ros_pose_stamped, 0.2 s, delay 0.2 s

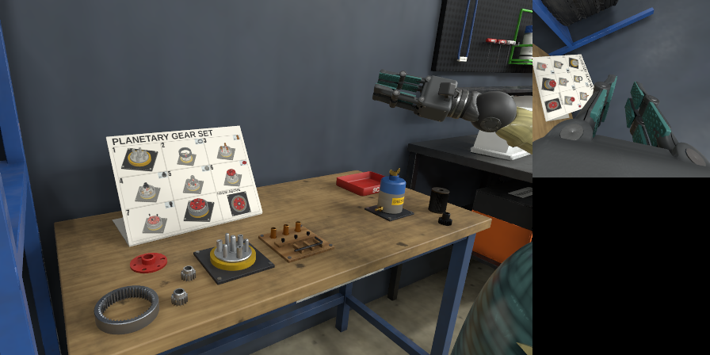R 604 -347 426, 83 53 18, 23 -61 76, 27. Base. Camera 66 376 473, 77 -56 -31, -58 -81 3
pose: {position: {x: 0.6036, y: -0.3472, z: 0.4256}, orientation: {x: 0.478, y: 0.426, z: 0.759, w: 0.118}}
gripper: {position: 0.0267}
base: {forward: 0.0000, left: 0.0000, turn_left: 0.000}

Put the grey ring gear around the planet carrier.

pose: {position: {x: 0.6179, y: -0.2747, z: 0.4199}, orientation: {x: 0.324, y: 0.505, z: 0.781, w: 0.173}}
base: {forward: 0.0001, left: 0.0000, turn_left: 0.000}
